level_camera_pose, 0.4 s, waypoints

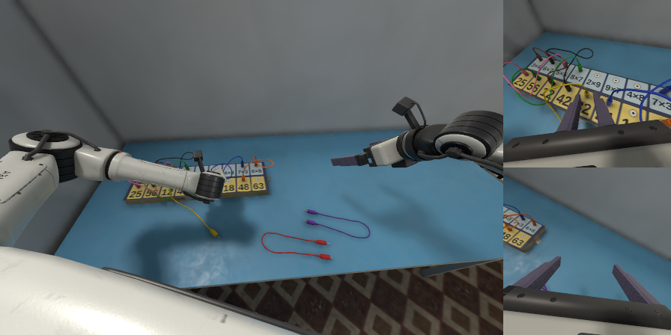R 322 360 380, -8 76 65, 93 -18 32, 128. L -201 519 392, -39 71 59, 83 0 56, 30. Base. Head 14 48. Camera 587, 0 74 67, 100 0 0
R581590345492576565593482532128 L450630348461571559583500556030 B500500500 E500500

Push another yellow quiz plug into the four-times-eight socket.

L457615332488593534580488559030
